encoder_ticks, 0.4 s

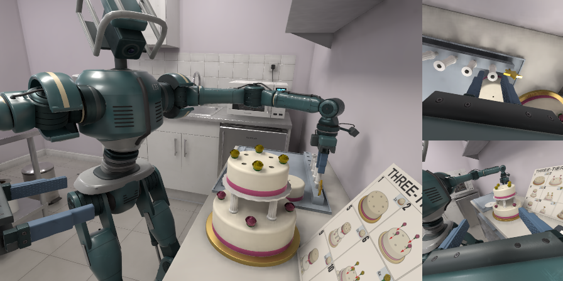R joints 61 87 -71 94 -5 78 -99, 394 -318 238, 8 99 -9, 100 -8 0, 110. L joints 93 43 -95 52 93 -89 31, 591 397 117, 0 0 -100, 37 -93 0, 38. Torso joints 425. Base. Camera 757 -429 438, -59 75 -30, 77 63 4
2742,3042,1239,3116,1987,2940,917,110,3103,2535,968,2639,3111,1040,2400,38,425,0,0,2048

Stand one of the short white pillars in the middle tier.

2742,3043,1239,3116,1988,2941,917,110,3072,2536,972,2642,3104,1069,2402,38,425,0,0,2048
